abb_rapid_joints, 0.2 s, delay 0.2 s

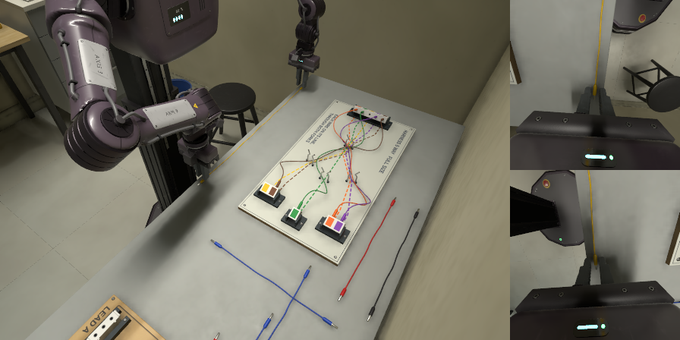R joints 65 37 -119 123 -62 -40 82, 216 -123 31, 0 0 -100, 100 0 0, 15. L joints 68 99 -119 110 -41 -12 4, 222 471 31, 0 0 -100, -100 1 0, 15. Torso joints 827. Base. Camera 735 -578 772, -39 55 -74, 82 57 -1
T_ROB_R: MoveAbsJ [65.5,36.6,-118.7,123.3,-61.9,-39.7,81.8], vmax, fine, tool0;
T_ROB_R: g_MoveTo 15.0;
T_ROB_L: MoveAbsJ [68.1,99.0,-118.6,109.8,-40.7,-11.8,3.7], vmax, fine, tool0;
T_ROB_L: g_MoveTo 15.0;
Set_torso [826.9];
Set_base [0.0,0.0,0.0];

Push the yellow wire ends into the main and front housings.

T_ROB_R: MoveAbsJ [63.4,36.4,-119.9,119.9,-57.7,-40.7,77.5], vmax, fine, tool0;
T_ROB_L: MoveAbsJ [66.1,95.6,-120.8,106.9,-36.3,-11.4,3.8], vmax, fine, tool0;
Set_base [-0.1,0.1,0.0];
